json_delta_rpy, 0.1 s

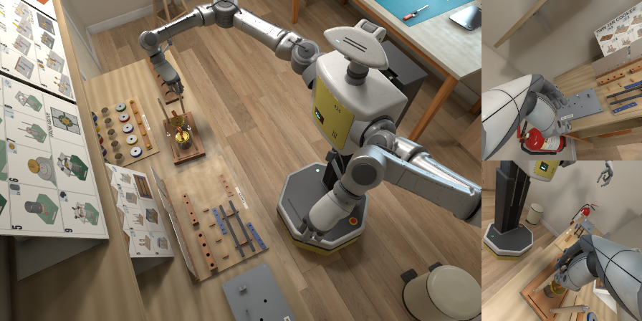R 579 -498 1064, 0 1 -100, -19 98 1, 0, tips 17 42 134, 27 62 136, 6 54 134, -11 47 60. L 427 360 1255, 0 0 -100, -96 -27 0, 35, tips 14 -25 134, 26 -77 136, 7 -77 135, -11 -43 71. Base. Camera 659 554 2061, -15 -50 -85, -90 42 -8

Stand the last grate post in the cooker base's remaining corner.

{"right": {"rotation": {"roll": 0.0, "pitch": 0.3, "yaw": 0.4}}}
